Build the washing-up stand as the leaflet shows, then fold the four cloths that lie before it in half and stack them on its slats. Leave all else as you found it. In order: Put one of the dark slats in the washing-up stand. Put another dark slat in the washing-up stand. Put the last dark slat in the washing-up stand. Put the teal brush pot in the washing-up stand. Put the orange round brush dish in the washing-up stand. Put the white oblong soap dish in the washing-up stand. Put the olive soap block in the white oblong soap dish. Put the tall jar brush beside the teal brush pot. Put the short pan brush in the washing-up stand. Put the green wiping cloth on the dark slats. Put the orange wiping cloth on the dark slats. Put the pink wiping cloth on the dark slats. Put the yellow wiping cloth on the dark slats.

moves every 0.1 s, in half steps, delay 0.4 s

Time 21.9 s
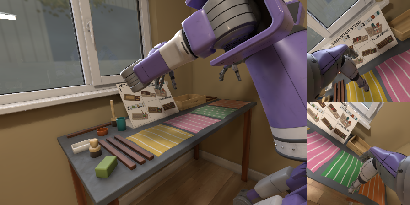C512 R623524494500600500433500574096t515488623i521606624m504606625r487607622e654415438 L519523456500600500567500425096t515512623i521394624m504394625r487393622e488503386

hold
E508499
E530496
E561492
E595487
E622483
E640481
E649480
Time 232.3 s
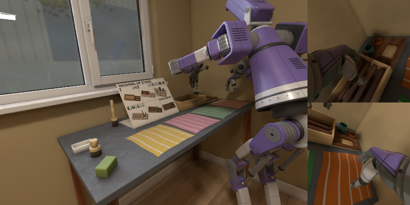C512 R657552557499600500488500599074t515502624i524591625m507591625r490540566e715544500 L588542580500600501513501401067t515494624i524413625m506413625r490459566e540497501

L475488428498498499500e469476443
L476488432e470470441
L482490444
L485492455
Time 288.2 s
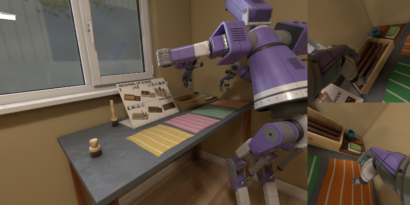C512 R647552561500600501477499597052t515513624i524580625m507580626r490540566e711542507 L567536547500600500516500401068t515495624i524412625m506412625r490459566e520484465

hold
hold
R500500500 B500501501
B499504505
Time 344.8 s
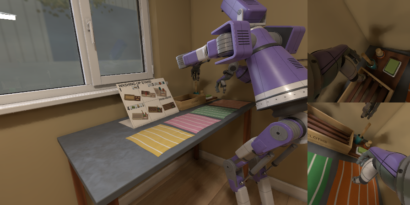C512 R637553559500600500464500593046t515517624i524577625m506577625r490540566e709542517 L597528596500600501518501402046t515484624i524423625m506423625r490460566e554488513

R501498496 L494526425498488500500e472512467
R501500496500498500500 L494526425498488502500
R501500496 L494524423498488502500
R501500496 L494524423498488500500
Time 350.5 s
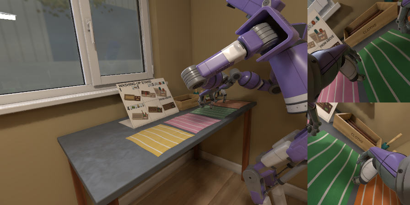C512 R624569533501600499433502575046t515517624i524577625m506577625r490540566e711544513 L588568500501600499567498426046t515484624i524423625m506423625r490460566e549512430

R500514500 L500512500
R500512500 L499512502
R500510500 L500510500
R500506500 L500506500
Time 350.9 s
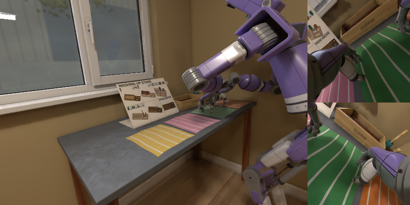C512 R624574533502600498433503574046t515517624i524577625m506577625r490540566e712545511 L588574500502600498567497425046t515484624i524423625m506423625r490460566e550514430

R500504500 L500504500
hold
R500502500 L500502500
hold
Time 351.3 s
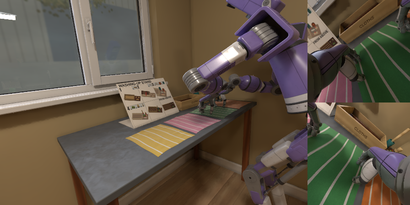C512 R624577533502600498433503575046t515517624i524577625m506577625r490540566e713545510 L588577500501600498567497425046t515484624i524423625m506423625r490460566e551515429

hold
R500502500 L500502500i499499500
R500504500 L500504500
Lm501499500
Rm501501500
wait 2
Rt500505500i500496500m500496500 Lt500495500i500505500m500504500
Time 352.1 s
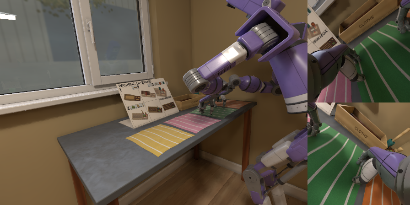C512 R624578533501600498433502575045t515517624i524577625m506577625r490540566e713545510 L588578500501600498567498425046t515484624i524423625m506423625r490460566e551516429

hold
Ri500495500m500496500 Lt500495500m500505500
Rt500504500i500495500m500496500 Lt500496500i500505500m500505500
Ri500495500m500496500 Lt500496500i500505500m500504500
Rt500503500i500495500m500496500 Lt500496500i500506500m500505500
Rt500503500i500494500m500495500 Lt500496500i500501499m500505500
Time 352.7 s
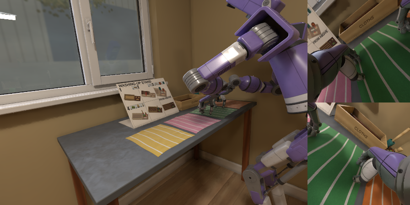C512 R624578533501600499433502575040t515520624i524576625m507575625r490540566e713545510 L588578501501600498567498425040t515480624i524425625m507426625r490460566e551516429

Rt500503500m500495500 Lt500496500m500505500
Rt500503500i500498499m500495500 L503504497498500499500t500496500m500505500
Rt499503500i500499499m500495500 Lt500496500i499500500m500505500
Rt499503500m500495500 Lt500496500i500499500m500505500
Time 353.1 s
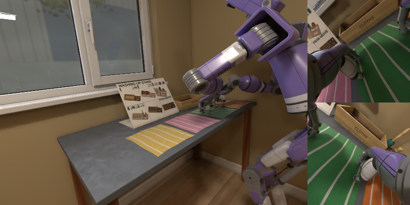C512 R624578533501600499433502575033t515524624i524574626m507571625r490540566e713545510 L588577501501600499567498426032t515476624i524426626m507431625r490460566e551516429

Rt500503500i499500500m500495500 Lt500496500m500505500
Rt500504500m500495500 Lt499496500m500506500
Rm500495500 Lt499496500m500501500
Rt500503500m500495500 Lt500496500
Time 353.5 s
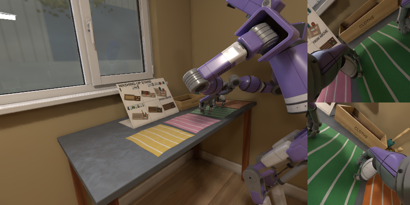C512 R624578533501600499433502575026t515527624i524573625m507564625r490540566e713545510 L588578501501600499567498426026t515471624i524425625m507436625r490460566e551516429

Rt500503500m500494500 Lt500496500
Rt500503500m500499499 Lt500496500
Rt500503500i501501500 Lt500496500
Rt500503500 Lt500496500
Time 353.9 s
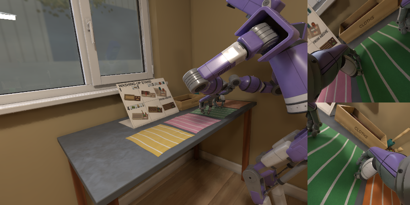C512 R624578533501600498433502574020t515531624i523573625m507560626r490540566e713545510 L588577501501600498567498426020t515466625i524424625m507438626r490460566e551516429

Rt500503500 Lt500496500
Rt500503500 Lt500495500
Rt500503500 Lt500494500
Rt500503500
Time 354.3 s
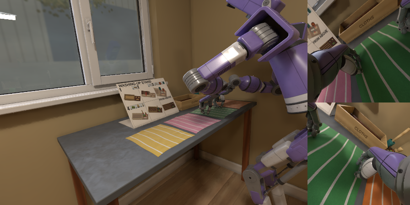C512 R624578533501600498433502575016t515535624i523574625m507558625r490540566e713545510 L588578501501600498567498426016t515461625i524423625m507438626r490460566e551516429

Rt500503500
Rt500503500 Lt500496498i500504500m499506499
Rt500503500 Lt501492497i499506500m499508498r500500497
Rt499504500 Lt501491497i499507500m499508498
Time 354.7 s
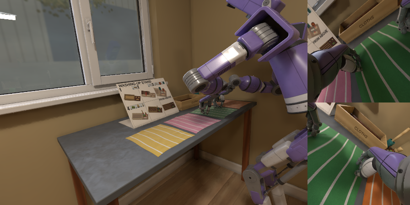C512 R624578533501600498433502575013t515539624i524574625m507558625r490540566e713545510 L588578501501600498567498426010t515455625i524423625m507437626r490460566e551516429

Rt499504500 Li499506499m500505498r500500497
Rt500504500 Lt499503501i500504500m500504500r500500503
Li500505500r500500503
Rt500500499i500499500 Lm500505500
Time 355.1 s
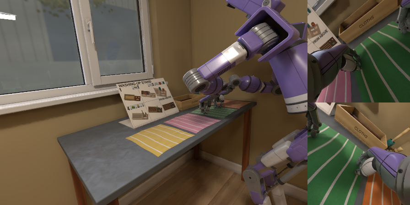C512 R624578533501600498433502575009t516542624i524574625m507558625r490540566e713545510 L588578501501600498567498426001t516450623i524425625m506442625r490460564e551516429

Rt501503498i500497500m499497499r500500498 Li500505500m500505500
R500500500500500500500t501507496i499495499m499495498r500500497 L500500500500500500500i500506500m500506500
Rt501507497r500500497 Li500506500m500507499
Rm500497499r500500497 Li500506500m500508499
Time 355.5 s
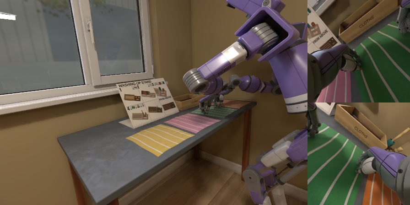C512 R624578533501600498433502575005t515546624i524574625m507558625r490540566e713545510 L588578501501600499567498426001t516452624i524429626m506444626r490460566e551516429

Ri500499500r500500497 Li500506500
Rr500500497 Li500506499m500506498
Rr500500497 Li500506500m500504498
Rt499499501i500502501m500499500r500501497 Li500505500
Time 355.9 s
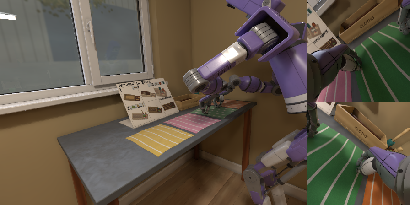C512 R624578533501600498434502575000t516550622i523570624m506556624r490540563e713545510 L588577501501600499567498426000t516454625i524435626m506447627r490460566e551516429

Rt499494502i501500501m500498501r500500506 Li500505500m499503498
Rt499495502i501498501m500497501 Li500506499
Rt499500501i501496500m500496500 Li500506499
Ri500495500m500495500r500500502 Lt499497499i500506499
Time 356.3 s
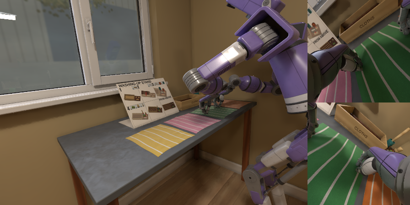C512 R624578533501600498433502575000t516550622i523569624m506557624r490540559e713545510 L588577501501600499567498426000t516456625i524442626m507449627r490460566e551516429

Ri500494500m500494500 Li499506499
Ri500495500m500494499 Li499506499
Ri500495500m500493499 Lt500492498i498503499m500505498
Ri500494500 Lt500487496i498504498m500507497r500500498
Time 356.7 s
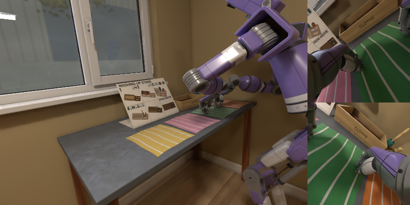C512 R624577533501600499434502575001t515545625i524567625m506554626r490540566e713545510 L588577501501600499567498426000t516456625i525447626m506449627r490460566e551516429

Ri500495500 Lt501485495i498505498m499508496r500500497
Ri500494500 Lt501485495r500500497
Ri500494500 Lr500500497
Ri500494500 Lr500500497
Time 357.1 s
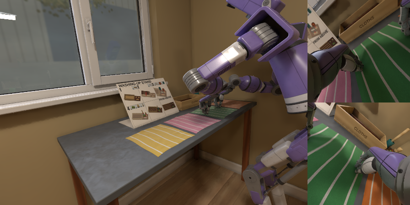C512 R624577533501600499433502575000t516544625i524561626m507552627r490540566e713545510 L588577501501600499567498426000t515457626i524450626m507450627r490460566e551516429

Ri499493499 Lr500500497
Rt499505499i499495499m499495498 Lr500500497
Rt500510497i499496498m499493496r500500499 Lr500499497
Rt501515496i498495498m499491496r500500497
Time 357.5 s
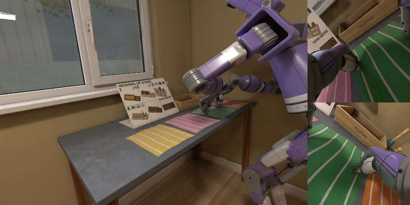C512 R624577533501600499433502575000t516544625i524554626m507551627r490540566e713545510 L588577501501600499567498426000t515456625i524451625m506450626r490460562e551516429

Rt501515495i498494498m499491496 Lr500499498
Ri498494498r500500497 Lr500499498
Rr500500497 Lr500499499
Rr500500497 Lr500499499
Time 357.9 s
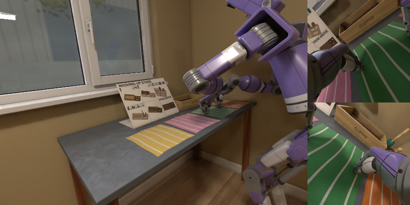C512 R624577533501600499433502575000t516543626i524551626m507550627r490540565e713545510 L588577501501600499567498426000t515456625i524451625m506451626r490459558e551516429

Rr500500497
Rr500501497
Rr500501497
hold
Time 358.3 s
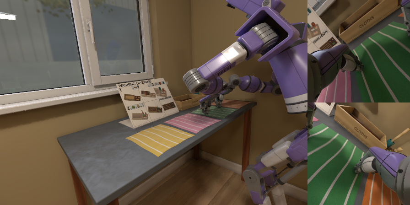C512 R624577533501600499433502575000t516544626i524550626m507549627r490540561e713545510 L588577501501600499567498426000t515456625i524451625m506451626r490458556e551516429

Rr500501498
hold
Rr500501499
Rr500501500
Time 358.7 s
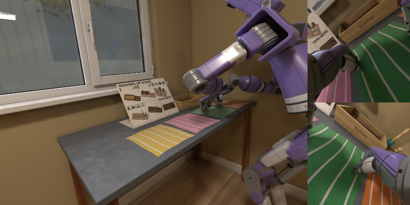C512 R624577533501600499433502575000t516543626i524550625m507549627r490541557e713545510 L588577501501600499567498426000t515456625i524451625m506451626r490457555e551516429

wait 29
R501498498 L500496500
R501494498 L500492500
R500490500 L500488500
R500488500 L500488500
R500488500 L500488500
R500488500 L500490500t500499499i500499500m501499499r500500501
